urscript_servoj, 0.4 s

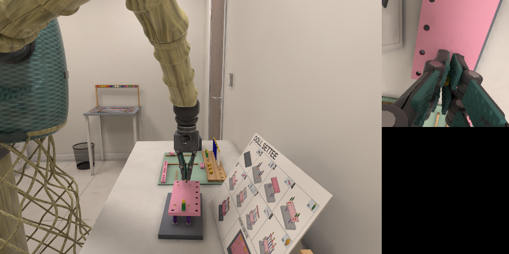R joints 111 48 36 119 -96 -50 -4, 600 -273 128, 0 1 -100, -94 33 0, 4. Torso joints 821. Base. Camera 412 -1042 493, 25 94 -25, 97 -25 0
servoj([1.9366, 0.8379, 0.6240, 2.0765, -1.6763, -0.8680, -0.0752])
rq_move(246)
set_torso([0.821])
set_base([0.000, 0.000, 0.0000])

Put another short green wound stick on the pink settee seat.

servoj([2.0542, 1.0456, 0.5059, 2.1559, -1.7291, -0.9155, -0.2316])
rq_move(252)
set_base([0.000, 0.000, 0.0003])
